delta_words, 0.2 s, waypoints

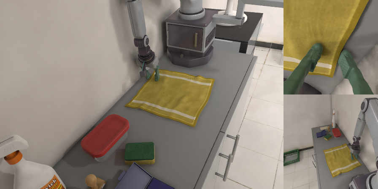R -18 594 833, 13 96 23, -87 0 49, 31. Camera 1434, -7 64 76, 99 11 0

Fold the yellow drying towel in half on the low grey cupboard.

R right 0 tipaway 0 open 1
